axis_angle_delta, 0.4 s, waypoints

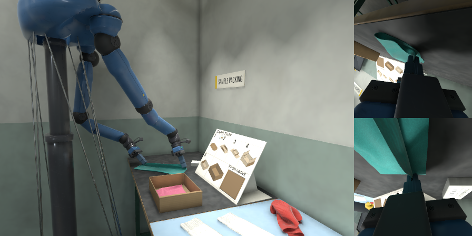R 554 -124 31, 13 -43 -89, 73 65 -20, 2. L 371 80 31, 39 -65 -65, 73 65 -21, 3. Base. Camera -177 -1208 462, 53 84 -10, 85 -53 -1

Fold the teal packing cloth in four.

right position: 0.2 0.2 -0.2; rotation: 0.74 -0.67 -0.02 2.0; gripper: 1.1
left position: 0.2 0.3 -0.2; rotation: 0.62 -0.78 -0.02 2.4; gripper: 1.8
base: 0.0 0.0 0.0
